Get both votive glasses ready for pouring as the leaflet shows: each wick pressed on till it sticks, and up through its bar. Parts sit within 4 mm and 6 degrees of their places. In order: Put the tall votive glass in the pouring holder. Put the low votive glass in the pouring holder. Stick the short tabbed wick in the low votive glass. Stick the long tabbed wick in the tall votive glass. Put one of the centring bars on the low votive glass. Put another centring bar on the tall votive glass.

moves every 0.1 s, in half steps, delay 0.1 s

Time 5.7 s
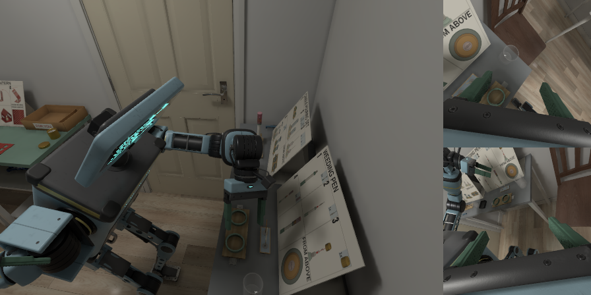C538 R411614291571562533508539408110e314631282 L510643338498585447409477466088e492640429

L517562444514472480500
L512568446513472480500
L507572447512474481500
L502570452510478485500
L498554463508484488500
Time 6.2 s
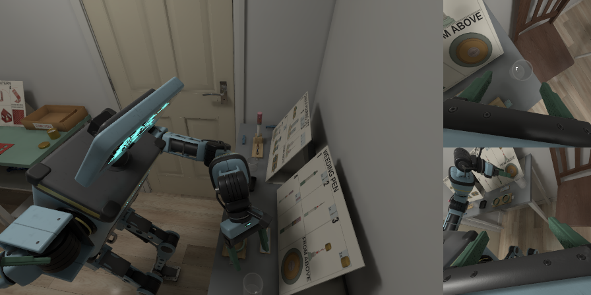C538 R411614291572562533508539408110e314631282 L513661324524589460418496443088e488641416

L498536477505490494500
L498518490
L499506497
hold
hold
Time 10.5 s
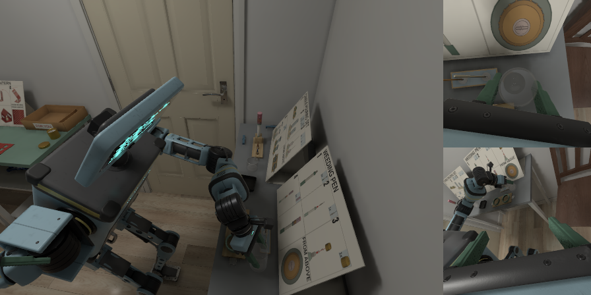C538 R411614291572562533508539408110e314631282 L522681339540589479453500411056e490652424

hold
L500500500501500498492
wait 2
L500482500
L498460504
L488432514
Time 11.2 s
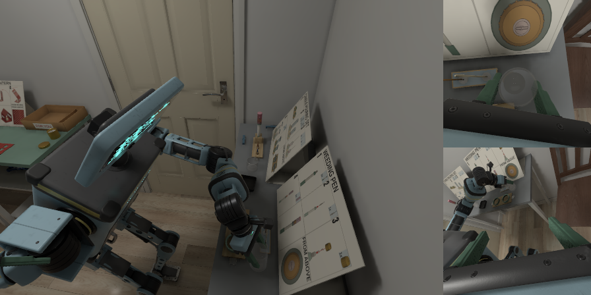C538 R411614291571562533508539408110e314631282 L522679339540589479453501411056e490650424

L474422529
L456436552500504500500
L440464570499506502500e520482566
L437490585499508502500e522472590
L439504593502508501500e517470599
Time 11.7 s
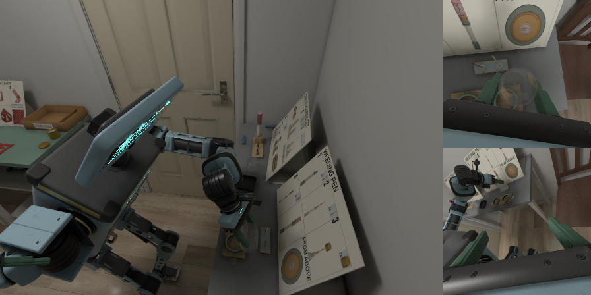C538 R411614291572562533508539408110e314631282 L511664351540589477451500413056e494643438

L458512600502508501500e510480608
L480514605501508503500e502498611
L506514602501508503500e494510609
L524516593502506501500
L522522563502504501500
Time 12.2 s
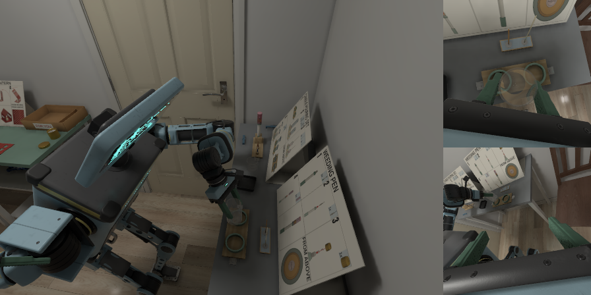C538 R411614291572562533508539408110e314631281 L505667378538589475444500417056e494643467

L512526533
L504518511500502500500
L501508503
hold
hold
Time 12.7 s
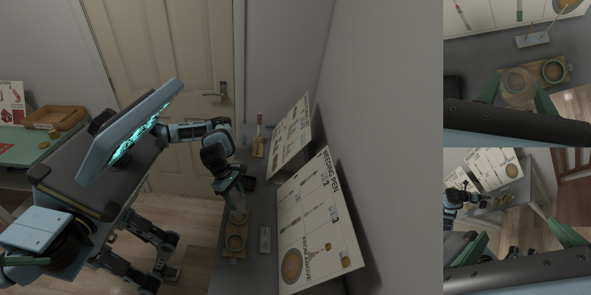C538 R411614291572562533508539408110e314631281 L507672384537589474443500418056e492645472

hold
L500508491
L501516485
L501526485
L500530491
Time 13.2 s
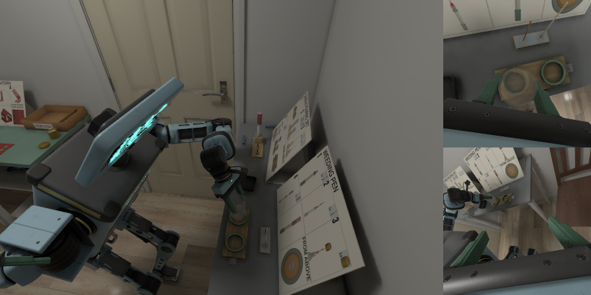C538 R411614291572562533508539408110e314631282 L507675382537589475443501418056e493647470

L499526497
L500518500
hold
L500504500500500500520
hold
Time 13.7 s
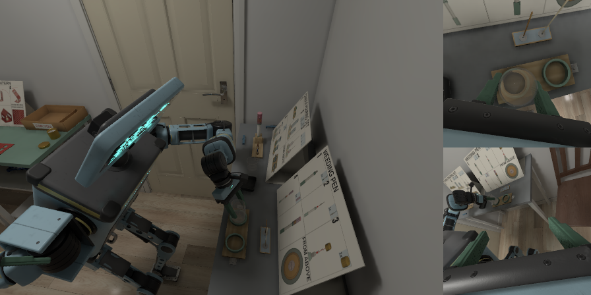C538 R411614291572562533508539408110e314631282 L507679381537589474443500418060e492650470

hold
hold
hold
hold
L500484500
L500464500
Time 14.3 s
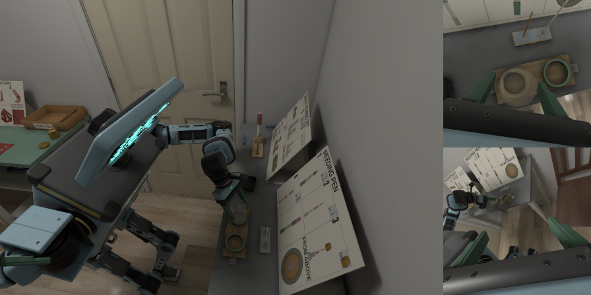C538 R411614291572562533508539408110e314631282 L507678381537589474443500418076e492649470

L501440507
L506428519500498500500
L515448550500488500500
L524478582500478500500
L528500599499474502500e473498583
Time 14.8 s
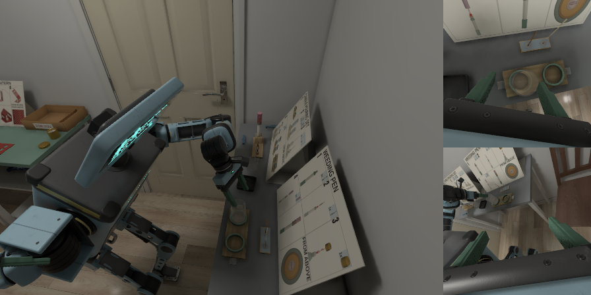C538 R411614291572562533508539408110e314631281 L510665392539589478450500413076e491643477

L529510602501474503512e468502585
L527514601501472503500e465504578
L526516599502472501500e461504577
L528514599502472501500
L527514601502472501500
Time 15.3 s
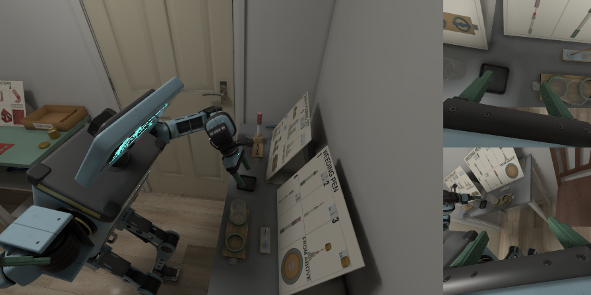C538 R411614291572562533508539408110e314631281 L517669419542590488473500404088e481643498

L527514601500472500500
L528514599500472500500
L526512594501474503500
L524512586501480503500
L517510565500486500500
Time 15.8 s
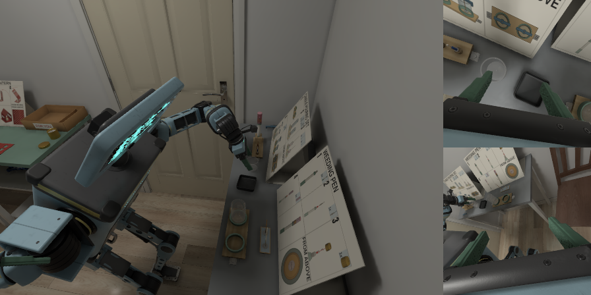C538 R411614291572562533508539408110e314631282 L524672445543590498497500400088e468644512

L510506541500490500500
L506502519
hold
L500500500
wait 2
L506516505
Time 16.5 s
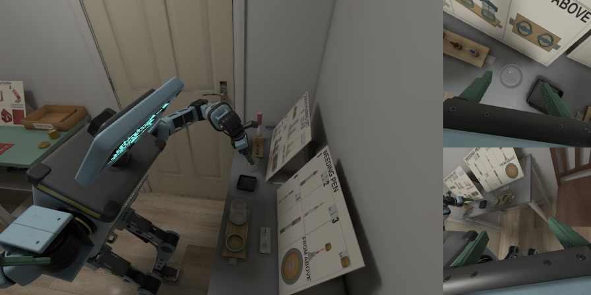C538 R411614291572562533508539408110e314631282 L525673450543590500501500400088e465644515

L514536512501500498488
L515554514
L511560510e489508508
L506554505
L503542504
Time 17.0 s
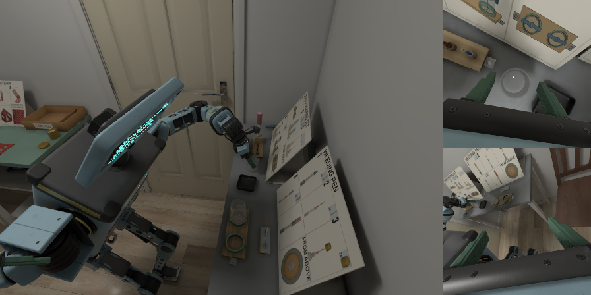C538 R411614291572562533508539408110e314631282 L528685453543590501501500400076e463647517

L500524500
hold
hold
L500500500502500501475
hold
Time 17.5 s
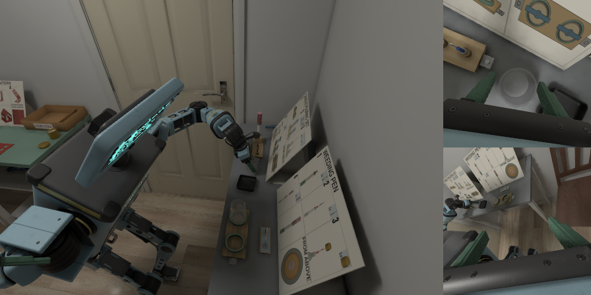C538 R411614291572562533508539408110e314631281 L528689453543590501501500400076e462648517

L500500500
hold
L500500500500500500493
hold
L500500500500500500504
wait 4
L500482500
L498462499
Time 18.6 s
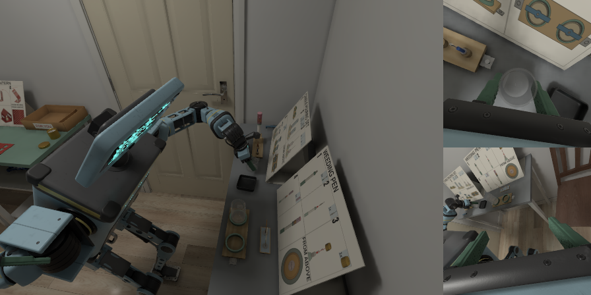C538 R411614291572562533508539408110e314631281 L528688453543590501501501400055e463647517

L498434495
L497414485
L490410463
L482422439500502500500
L478440419500504500500e555478445
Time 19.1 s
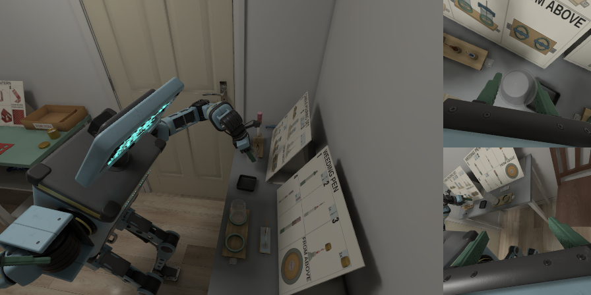C538 R411614291572562533508539408110e314631281 L526668445543590501500501400055e470643511

L476458407500504500500
L473472399499506502500e554476433
L472480396e549466431
L471486398500506500500e543454425
L472488396500506500500e536450429
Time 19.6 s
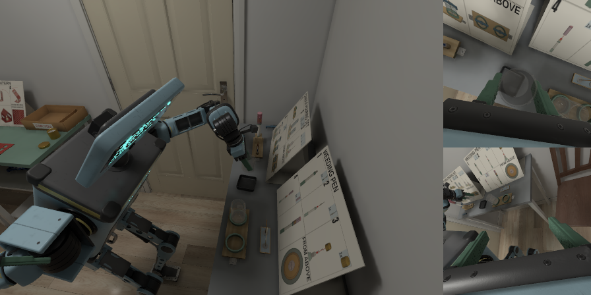C538 R411614291571562533508539408110e314631281 L519660419543590499496501400055e484634492

L474488397498506499500e533454422
L472488396498506499500e527454417
L471488398500506500500e522456413
L471486398500506500500e518462404
L471490398500506500500e514476406
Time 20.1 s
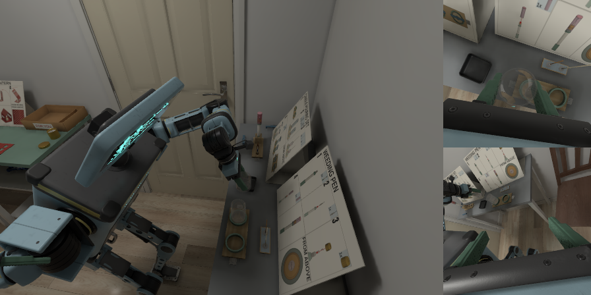C538 R411614291571562533508539408110e314631281 L512657391543590497491501400055e492622469

L472490396
L471502398500506500500
L472516401498506499500
L476540411498506499500
L480562425
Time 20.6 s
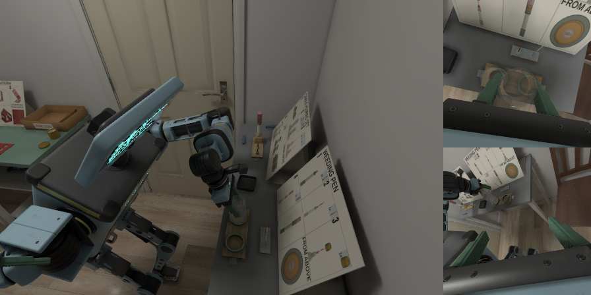C538 R411614291571562533508539408110e314631281 L505660364543590495486501401055e493622443

L486580448500504500500
L493584470500504500500
L497568487
L497544496497502501500
L498520499
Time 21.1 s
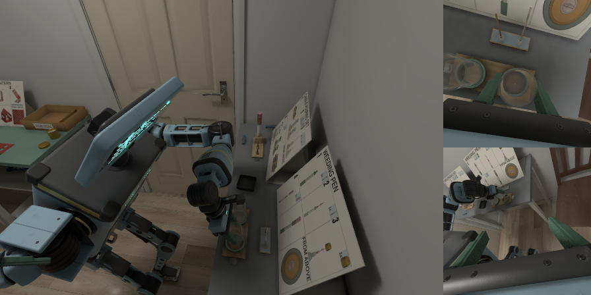C538 R411614291571562533508539408110e314631282 L503678356542590493483500401055e494632436

L500506500
hold
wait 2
L501510503
L501522503
L502530501e501508503
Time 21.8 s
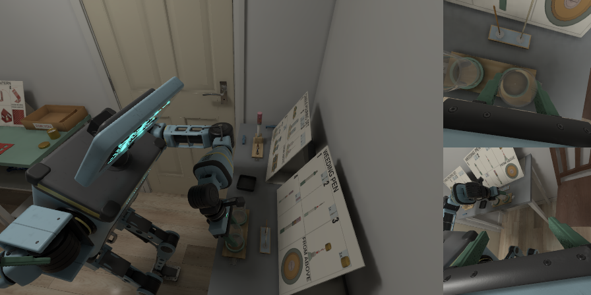C538 R411614291572562533508539408110e314631281 L503682357542590493483500401055e494634437

L500530500
L500524500
L500518500
L500508500
L500504500500500500521
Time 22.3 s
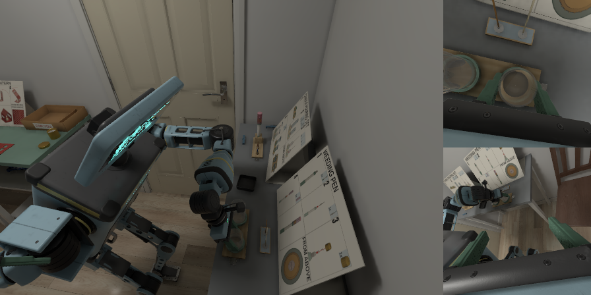C538 R411614291572562533508539408110e314631282 L504687357542590493483500401055e494635437

hold
hold
hold
hold
hold
L500482500
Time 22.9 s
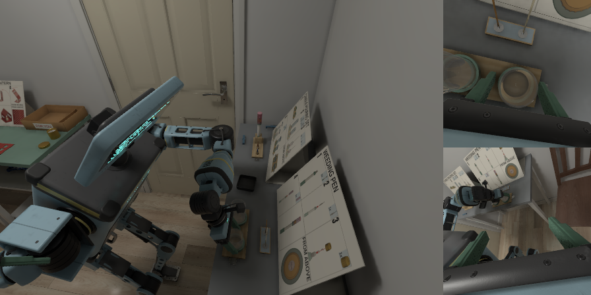C538 R411614291572562533508539408110e314631282 L504688357542590493483500401076e494636437

L502464501
L509442505500504500500
L520434510502508501500
L536442518503518504500
L550462525504528506460
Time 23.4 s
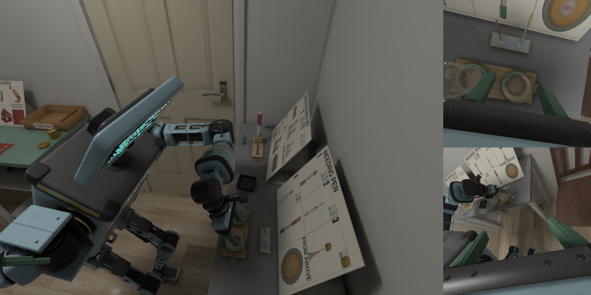C538 R411614291572562533508539408110e314631282 L508674359541591491476501403076e494629440

L558472527502534505460
L560476528502534505460
L557476529502532505474
L553478527502530505500
L543484522503524504500
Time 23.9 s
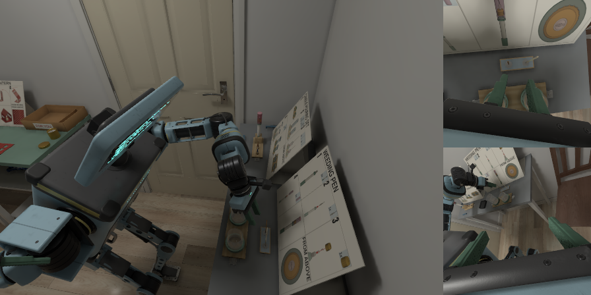C538 R411614291572562533508539408110e314631282 L523667366531593481448500414034e495628452

L530490515502516501500
L514494507
hold
hold
hold
hold
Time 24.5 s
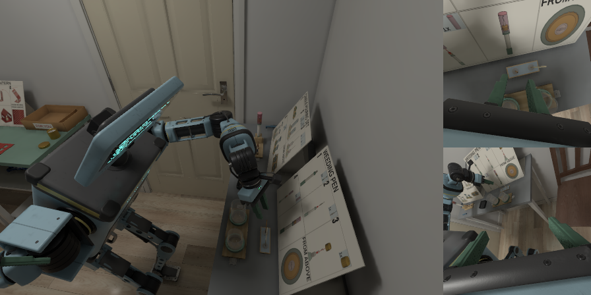C538 R411614291572562533508539408110e314631282 L527665368529593480443501418034e494628454

L507512495
L513526493502500501484
L511542492
L508550493
L506546496
